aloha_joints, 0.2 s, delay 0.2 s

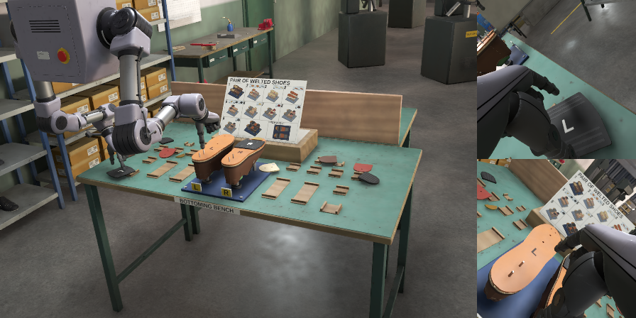R joints -38 15 135 10 -51 0, 307 -288 220, 15 0 -99, 97 18 15, 71, tips 16 -12 123, 26 105 125, 5 44 74, -11 40 66, -27 38 59. L joints -3 3 87 39 -96 -106, 310 194 40, -1 -1 -100, 28 96 -2, 64, tips 15 7 124, 25 -100 126, 5 -44 74, -11 -40 66, -27 -37 59. Torso joints 662. Base. Camera -1088 -1157 837, 81 43 -40, 44 -89 -7
[-0.046, 0.050, 1.527, 0.683, -1.679, -1.853, 0.67, 0.015, 0.007, 0.124, 0.025, -0.100, 0.126, 0.005, -0.044, 0.074, -0.011, -0.040, 0.066, -0.027, -0.037, 0.059, -0.657, 0.255, 2.356, 0.174, -0.883, -0.004, 0.74, 0.016, -0.012, 0.123, 0.026, 0.105, 0.125, 0.005, 0.044, 0.074, -0.011, 0.040, 0.066, -0.027, 0.038, 0.059, 0.662, 0.000, 0.000, 0.000]

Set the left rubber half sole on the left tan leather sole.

[-0.024, 0.050, 1.385, 0.677, -1.586, -1.930, 0.66, 0.015, 0.007, 0.125, 0.025, -0.100, 0.126, 0.005, -0.044, 0.074, -0.011, -0.040, 0.066, -0.027, -0.037, 0.060, -0.656, 0.254, 2.356, 0.174, -0.883, -0.005, 0.74, 0.016, -0.012, 0.123, 0.026, 0.105, 0.125, 0.005, 0.044, 0.074, -0.011, 0.040, 0.066, -0.027, 0.037, 0.059, 0.663, 0.000, 0.000, 0.000]
